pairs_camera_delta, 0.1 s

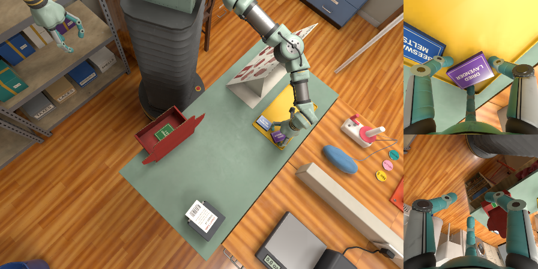R -463 -331 787, 6 35 94, 94 31 -18, 60, tips 0 -38 146, 33 19 147, -33 19 146. L 399 1 1135, -10 29 95, 93 -30 19, 74, tips 0 45 147, 39 -22 146, -39 -23 146. Base. Camera 1919, 10 -29 -95

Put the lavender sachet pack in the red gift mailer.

R: position x=+0 y=+0 z=+0 rotation rx=+0.1 ry=+0.1 rz=+0.0 grip=+1 thumb thumb_x=+0 thumb_y=+0 thumb_z=+0 index index_x=+0 index_y=+0 index_z=+0 middle middle_x=+0 middle_y=+0 middle_z=+0 | L: position x=+0 y=+0 z=+0 rotation rx=+0.1 ry=+0.0 rz=+0.0 grip=-8 thumb thumb_x=+0 thumb_y=-5 thumb_z=+0 index index_x=-4 index_y=+2 index_z=+0 middle middle_x=+4 middle_y=+2 middle_z=+0 | base forward=+0 left=+0 turn_left=+0.0
